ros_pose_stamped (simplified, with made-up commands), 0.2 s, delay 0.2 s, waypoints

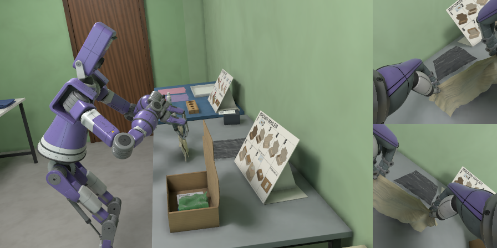R 549 -94 144, 17 0 -99, 99 2 17, 0, tips 17 40 125, 23 52 126, 8 48 126, -13 47 121. L 551 80 144, 16 0 -99, -99 -3 -16, 0, tips 16 -40 125, 23 -51 126, 8 -49 126, -13 -47 122. Base. Camera 492 -1744 779, 5 94 -33, 99 -8 -9
right_pose: {position: {x: 0.5487, y: -0.0937, z: 0.1443}, orientation: {x: 0.696, y: 0.713, z: 0.059, w: 0.058}}
right_gripper: {position: 0.0000}
right_thumb: {thumb_x: 0.0172, thumb_y: 0.0399, thumb_z: 0.1252}
right_index: {index_x: 0.0225, index_y: 0.0515, index_z: 0.1260}
right_middle: {middle_x: 0.0076, middle_y: 0.0479, middle_z: 0.1261}
right_ring: {ring_x: -0.0126, ring_y: 0.0470, ring_z: 0.1215}
left_pose: {position: {x: 0.5515, y: 0.0798, z: 0.1440}, orientation: {x: -0.715, y: 0.694, z: -0.056, w: 0.058}}
left_gripper: {position: 0.0000}
left_thumb: {thumb_x: 0.0164, thumb_y: -0.0403, thumb_z: 0.1249}
left_index: {index_x: 0.0225, index_y: -0.0513, index_z: 0.1257}
left_middle: {middle_x: 0.0079, middle_y: -0.0486, middle_z: 0.1262}
left_ring: {ring_x: -0.0128, ring_y: -0.0474, ring_z: 0.1221}
base: {forward: 0.0000, left: 0.0000, turn_left: 0.000}

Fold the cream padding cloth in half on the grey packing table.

right_pose: {position: {x: 0.5504, y: -0.0940, z: 0.1508}, orientation: {x: 0.696, y: 0.713, z: 0.063, w: 0.060}}
right_thumb: {thumb_x: 0.0192, thumb_y: 0.0738, thumb_z: 0.1084}
right_index: {index_x: 0.0192, index_y: 0.0328, index_z: 0.1165}
right_middle: {middle_x: 0.0047, middle_y: 0.0371, middle_z: 0.1201}
right_ring: {ring_x: -0.0125, ring_y: 0.0466, ring_z: 0.1212}
left_pose: {position: {x: 0.5526, y: 0.0796, z: 0.1499}, orientation: {x: -0.715, y: 0.694, z: -0.058, w: 0.060}}
left_thumb: {thumb_x: 0.0186, thumb_y: -0.0733, thumb_z: 0.1082}
left_index: {index_x: 0.0193, index_y: -0.0333, index_z: 0.1173}
left_middle: {middle_x: 0.0047, middle_y: -0.0378, middle_z: 0.1200}
left_ring: {ring_x: -0.0128, ring_y: -0.0478, ring_z: 0.1221}
base: {forward: 0.0001, left: 0.0001, turn_left: 0.000}
